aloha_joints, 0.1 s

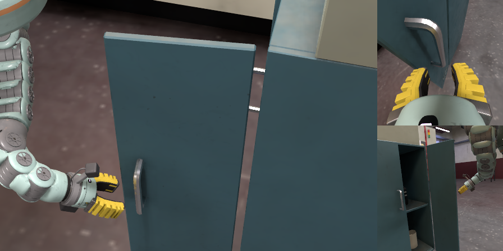R joints 124 17 -5 9 48 -33 -96, 251 -455 673, 79 -20 -58, -25 -97 -1, 44. Torso joints 415. Camera 0 -1191 1762, 34 57 -75, 86 -51 1
[2.161, 0.305, -0.094, 0.159, 0.831, -0.573, -1.682, 0.50, 0.415]

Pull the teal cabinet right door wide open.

[2.154, 0.305, -0.092, 0.159, 0.836, -0.572, -1.681, 0.96, 0.415]
